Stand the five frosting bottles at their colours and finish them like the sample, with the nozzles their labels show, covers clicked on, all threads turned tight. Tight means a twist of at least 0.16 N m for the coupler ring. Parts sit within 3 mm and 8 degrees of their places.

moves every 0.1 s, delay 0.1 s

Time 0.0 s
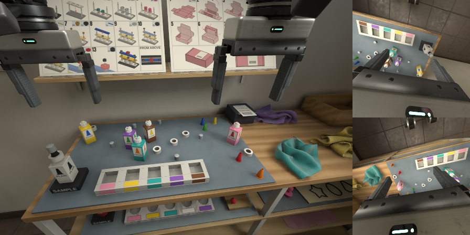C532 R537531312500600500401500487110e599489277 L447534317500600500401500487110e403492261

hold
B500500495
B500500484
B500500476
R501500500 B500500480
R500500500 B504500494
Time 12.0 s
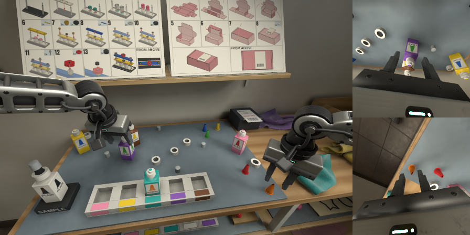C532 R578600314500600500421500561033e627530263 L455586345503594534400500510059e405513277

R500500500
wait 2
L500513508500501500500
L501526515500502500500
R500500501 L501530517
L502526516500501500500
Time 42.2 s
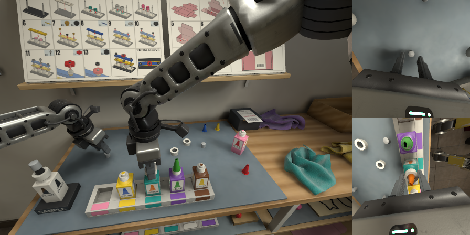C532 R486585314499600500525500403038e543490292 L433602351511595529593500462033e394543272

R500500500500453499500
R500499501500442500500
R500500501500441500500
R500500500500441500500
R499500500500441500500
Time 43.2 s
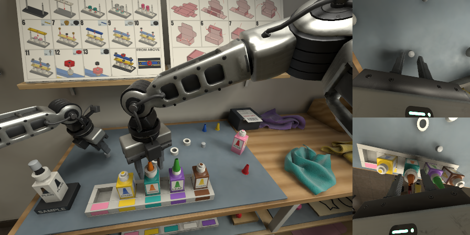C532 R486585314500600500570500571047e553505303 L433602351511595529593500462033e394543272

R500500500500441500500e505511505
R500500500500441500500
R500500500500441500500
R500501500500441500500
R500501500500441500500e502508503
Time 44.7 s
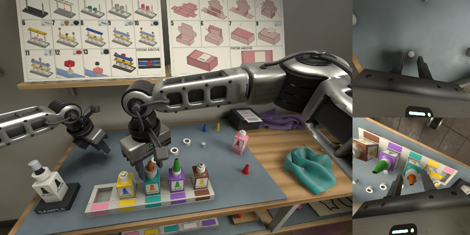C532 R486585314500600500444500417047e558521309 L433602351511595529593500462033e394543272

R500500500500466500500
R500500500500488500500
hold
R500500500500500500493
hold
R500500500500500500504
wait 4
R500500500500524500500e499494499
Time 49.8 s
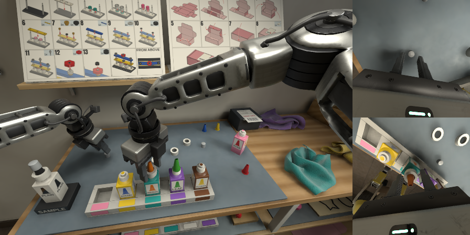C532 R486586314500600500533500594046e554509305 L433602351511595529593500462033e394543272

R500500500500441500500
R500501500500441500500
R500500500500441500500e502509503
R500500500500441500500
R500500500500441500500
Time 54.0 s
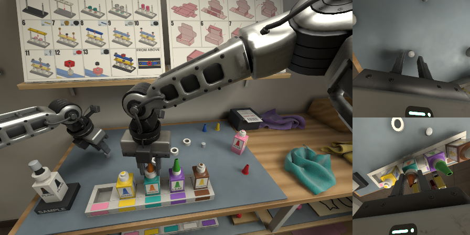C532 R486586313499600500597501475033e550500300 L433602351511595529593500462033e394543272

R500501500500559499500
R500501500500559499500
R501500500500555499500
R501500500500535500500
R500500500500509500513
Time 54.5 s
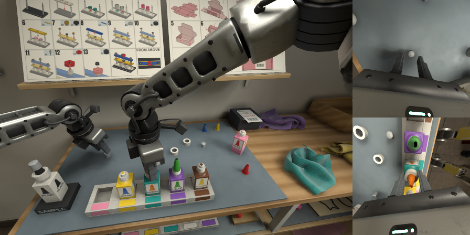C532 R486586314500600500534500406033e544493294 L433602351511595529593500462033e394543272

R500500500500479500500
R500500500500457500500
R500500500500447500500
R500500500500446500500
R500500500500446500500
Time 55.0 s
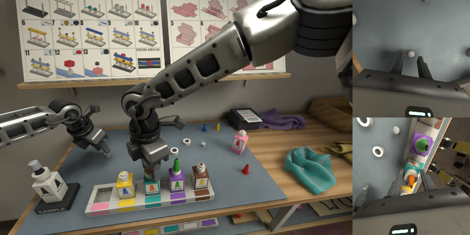C532 R486587313500600500576500435046e548497298 L433602351511595529593500462033e394543272

R500500500500446500500
R499500500500446500500
R499501500500446500500
R500500500500446500500
R500500500500446500500e505510505
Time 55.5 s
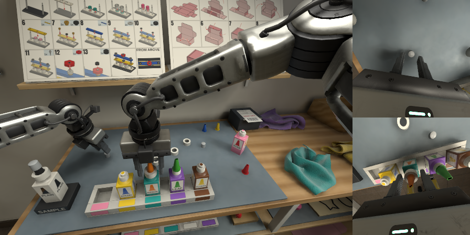C532 R486587314500600500595500530046e553505303 L433602351511595529593500462033e394543272

R500500500500446500500
R500500500500445500500
R500500500500445500500
R500501500500446500500
R500500500500446500500e503508503
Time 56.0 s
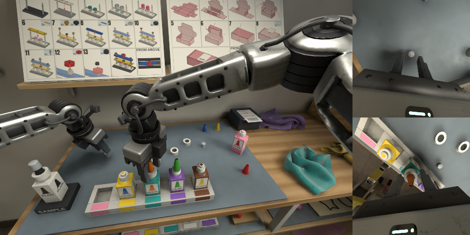C532 R486587314500600500524500597046e555512306 L433602351511595529593500462033e394543272

R500500500500446500500
R500500500500446500500
R500500500500450500482
R500500500500468500500
hold
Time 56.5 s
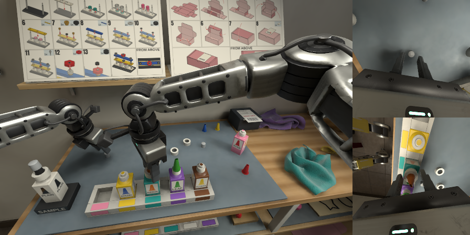C532 R486587314500600500439500579041e556515307 L433602351511595529593500462033e394543272

hold
R500500500500504500500
R500500500500524500492e498493498
R500501500500546500500
R500501500500556500500
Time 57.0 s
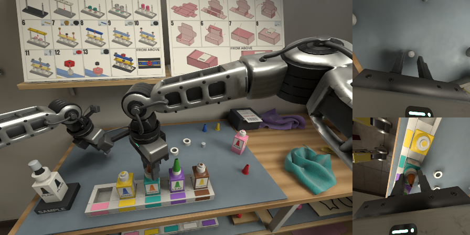C532 R486587314500600500451500587033e555514307 L433602351511595529593500462033e394543272

R500501500500558500500
R500501500500559500500e496487495
R500501501500559500500
R500501501500558500500
R500501501501558500500
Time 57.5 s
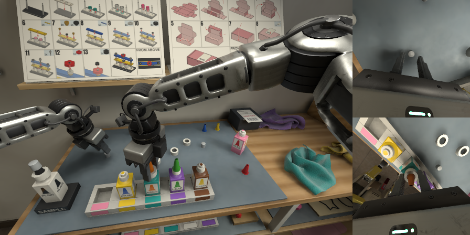C532 R486587313500600499545501589033e554509305 L433602351511595529593500462033e394543272

R500501501501558500500
R500501501501558500500
R500500501500559500500e492484492
R501500501500559500500
R501500500500559499504
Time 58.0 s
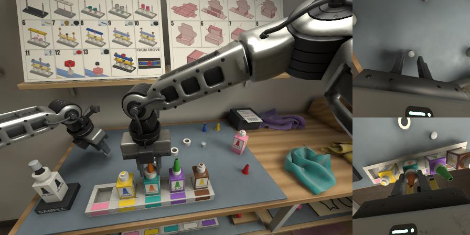C532 R486587313499600500600501502033e551503302 L433602351511595529593500462033e394543272

R501500500500557499500
R501500500500544500500
R500500500500529500500
R500500500500518500500
R500500500500511500490
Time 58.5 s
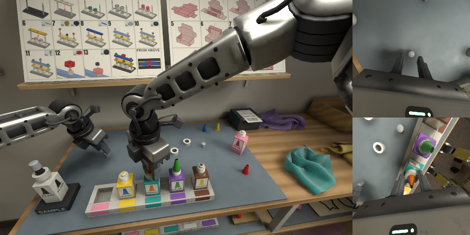C532 R486587314500600500564500423034e547496297 L433602351511595529593500462033e394543272

hold
R500500500500502500500
hold
hold
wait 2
R500499500500501500513 L501511503
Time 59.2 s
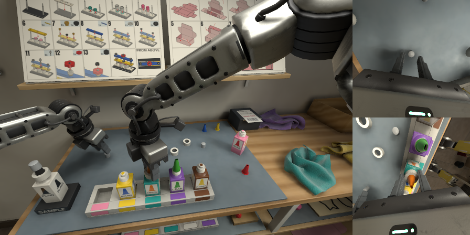C532 R486587314500600500560500420033e546496297 L433602351511595529593500462033e394543272

L503520505
R500498500 L503520505
R500496500 L501512504500500499500
R500485500 L500506502
R500471500 L500502501500500500477
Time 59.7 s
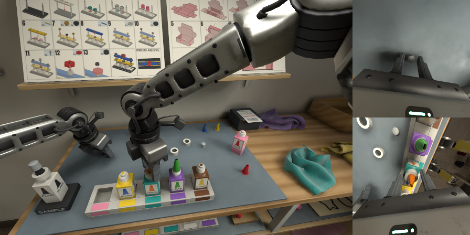C532 R486586313500600500559500419046e547495297 L434610353512595528593500462033e396546273

R501456502501499500500
R504448506503497499497 L501500499
R515459520506495497500 L500500500
R527478535509492495500
R534502544512490494500 L500499501
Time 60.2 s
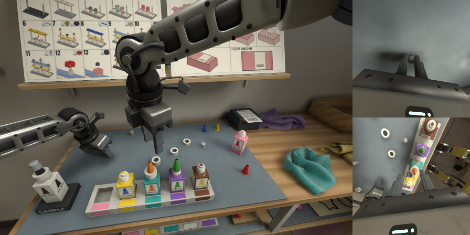C532 R493563322503600509565505424043e555487292 L434610353512595528593500462018e396546274

R535521546513489493497 L501496499
R535530546513489491500e509514511 L504487494501502500500
R535531547514488490500e516525518 L510478488500505500500
R535531547515488490500e522535523 L524473479500511500500
R535531547514488489496e522539522 L537471473500516500500
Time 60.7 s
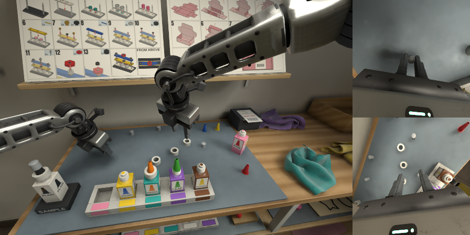C532 R512577347514592535581510442040e563497299 L440601348514595528589500455018e394543272

R534530546514489489500e521540518 L543470469499520500500
R534529547513490489500e520541515 L544470467499523500500
R532528548512491489500e514538512 L545470466499525500500
R530527550510492490500e508537510 L546469467499525500500
R526524549508494493500e505536508 L546469467499525499500
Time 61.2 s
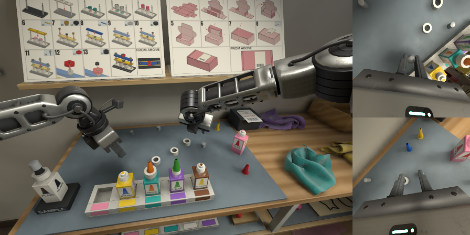C532 R528591370523580556591503458036e571514306 L461587332523595521566500425018e394538272

R522521546505497495497e499535507 L545469467500523499500
R517517537503499498497 L542471468500520500500
R510512526 L538475472500517500500
R504505514 L529487480499511500500
L519498488499506500500
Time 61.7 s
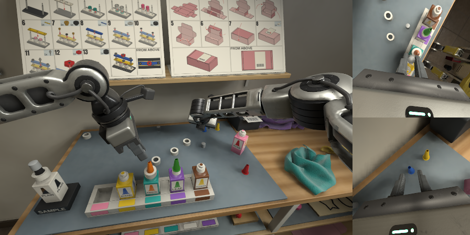C532 R538600390525575562592500462033e570530309 L483572316529595511534501406018e401531279

R499501500 L510502495500503499500
hold
hold
L500500500
L500501500
L500505500
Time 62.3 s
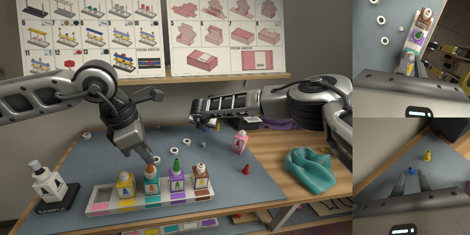C532 R538600390525574562592501462033e570530309 L487572314530595510530500405018e404531281

L499510500500499501500
L499512500
L500512500
L500513500
L500514501
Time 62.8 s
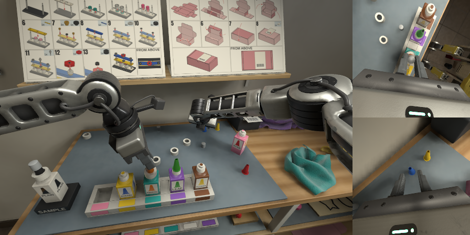C532 R538600390525575562592501462033e570530309 L487578314529595510531500405018e404533281

L499514500
R500501501 L499515500
L499516500
L499515500
L499509500
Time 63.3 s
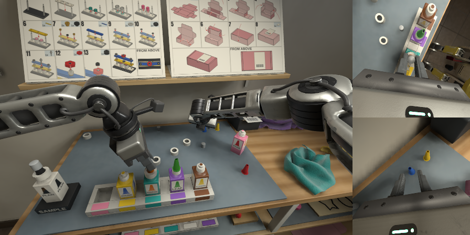C532 R538600391525574562592501462033e570530310 L487578314530595511531501405018e404534281

L499502500
L499496500
L499491500
L500491499
hold
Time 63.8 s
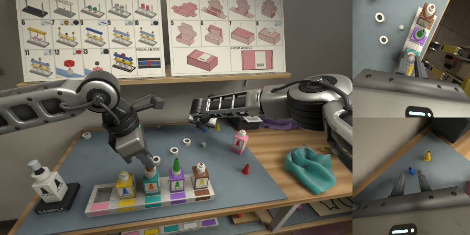C532 R538600390525574562592501462033e570530309 L487576314529595510531500405018e404532281

L500499500
hold
R501502501 L500500500
R503512508500500499500 L500503500
R504522514 L500507500
R504521513 L499507500
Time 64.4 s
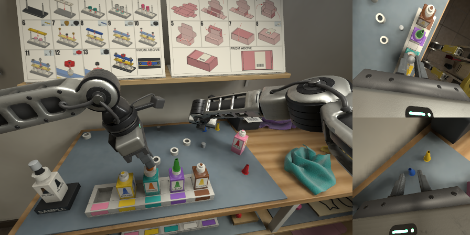C532 R538602392525574562592500462033e569532309 L487576314529595510531500405018e404533282

R503513508 L499504500499500500512
R502506504
R500503502500500500482
R500501501 L501499500
R501500500 L499496500
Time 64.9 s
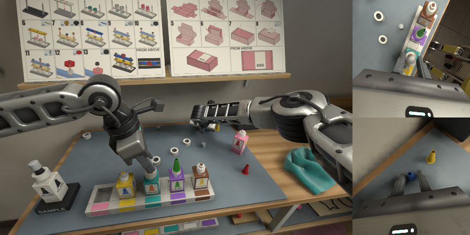C532 R540609396526574562592500462017e565538310 L487578314529595509531500405030e404534281

L492488498e494492495
R500500500 L481480497500500501500e487487489
R499499500500500500497 L462479494500500502500
R499497498 L445483492499501503500
R495492488 L436487491498500504500
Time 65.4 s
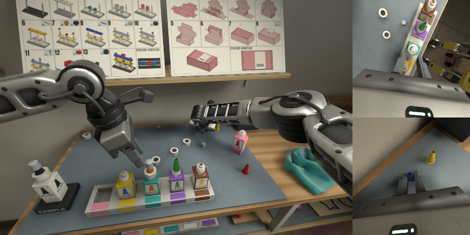C532 R540609396526574562592500462017e565538310 L474570312527596509531500405030e394529272

R490488476500499500500 L435488491498500505500
R483483464500496500500 L435488491498500505500
R476479456500492500500e517472495 L435488491498500506500
R470476453500488500500e514471494 L434488491498500506500
R466475454500484500500e509473494 L435488492498500505500
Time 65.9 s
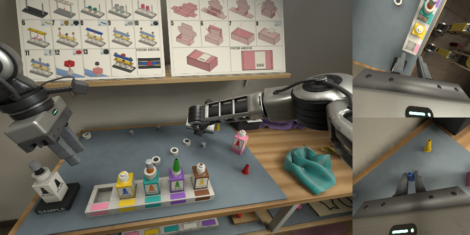C532 R531600379520574564595500470017e574525308 L440563307519598506531500405030e380529251

R462474457500481500500 L438488492498500505500
R460473458499479500500 L443490493499500504500
R459472459499478500500 L455495494499500503500
R458472459500477500500e498480494 L470499496
R458473459500476500500e496480494 L485501499
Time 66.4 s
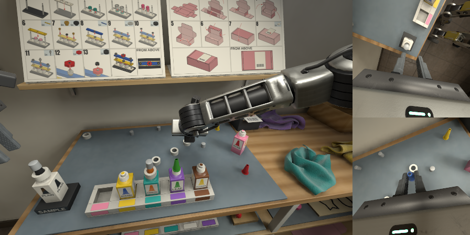C532 R512587358498574567600500503017e576515305 L412559303513599504531500405030e376530240

R458473459500476500500e495480494 L495501500500500501500
R458472458500476500500 L500500500
R459472457499477500500
R459473458499478500500
R459474458500479500500e484483494
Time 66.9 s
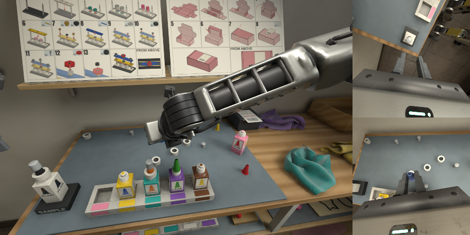C532 R489572335470574560589500545017e573505302 L408559303512599504531500405030e376531239

R458480457500481500500e478484495
R460491457500483500500e474491498
R471515468500487500500
R483536482500492500500
R493539493499496501500
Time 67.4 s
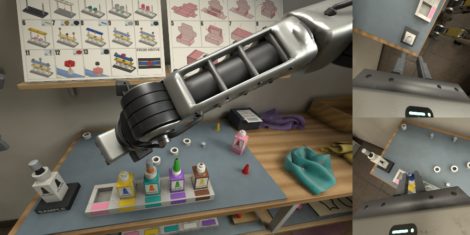C532 R468568312452574546568499573017e559503303 L408559303512599504531500405030e376531239

R498529498e493518508
R501516500
hold
hold
hold
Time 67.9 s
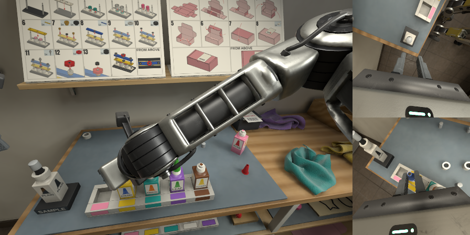C532 R467579311450574545567500575017e558508305 L408559303512599504531500405030e376531239

R500502501500501500500
R501505502
R501507501
R500507501
R500506500
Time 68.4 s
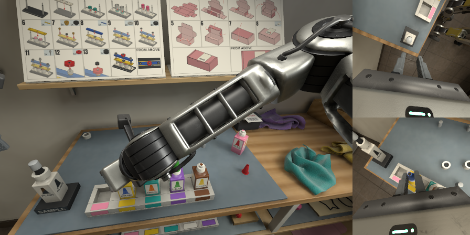C532 R467581311450574545567500574017e558509305 L408559303512599504531500405030e376531239

R500503500500500500515 L501500501
L509499504499497500500
R500499500 L519499508499492500503e504495513
R500500500 L532508514498483501500e507493521
R501498500 L543518519497476501503
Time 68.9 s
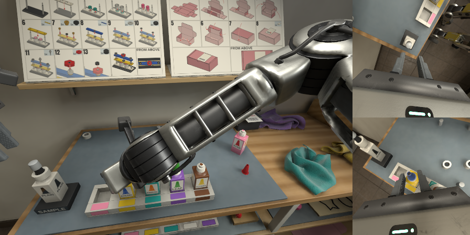C532 R467582312450574545567500574032e557511306 L416560306511599504544498410033e378529245

R504488497 L549524521496470501500
R510474495500501499500e511479491 L550526521496466501503
R521463497499504499500e522470486 L550525521497463501500
R532461504497508498500 L549525522497461501503
R543479520495513498500 L549526524497460501500
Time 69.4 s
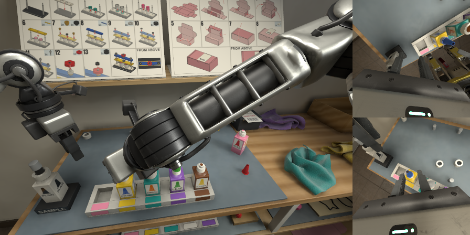C532 R474570311453575546570500571032e563503302 L440572317507600502585495447042e386529262

R549500534495517497500 L548528525497460501503
R550514541495520497500e531508496 L546528527498460502500
R549518542496521497500e524508496 L544529528498461502503
R549519542497523497500e519510498 L543529530499463502500
R549520542498524497500e515512500 L541529531499465502500
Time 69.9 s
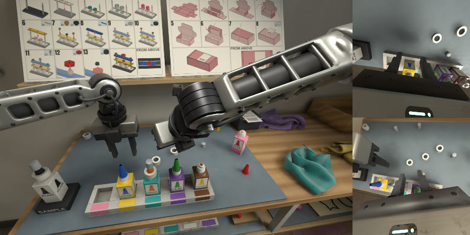C532 R503573332477582553592501539032e583504298 L468589333502600500597498525048e412533286

R549520542500525498500e512512501 L539528530500470501500
R549519542501525498500e509513502 L535526526500475501500
R549518542502524498500e508513502 L524523518500483501500
R548519542504523499500e505513503 L513520511500490500503
R546519543505522499500e503516505 L504512505501496500500
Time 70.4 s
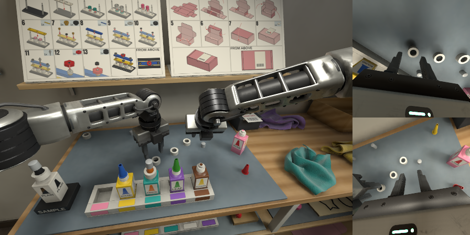C532 R527583353503581558600498498032e588509298 L483601344500600499581501559049e431539294

R543518545506521499500e503526508 L501503502501499500500
R539519548506519499500
R534521550506515500500
R527521551505509500500 L499500500
R521519548503505500500
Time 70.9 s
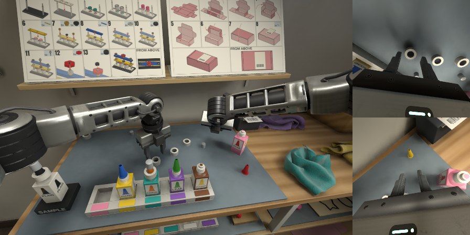C532 R549594378524575561593499464032e587522303 L484604345500600500579500561051e433541294

R514515539
R509510527
R503505514
R499501505
hold
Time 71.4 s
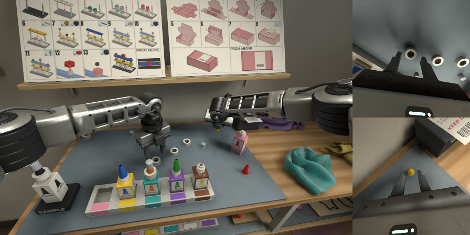C532 R555600393526574562592500461032e581531307 L484604345500600500579500561051e433541294

hold
hold
hold
R502512508 L500510499
R505523514 L500519499
R505523513 L500519500
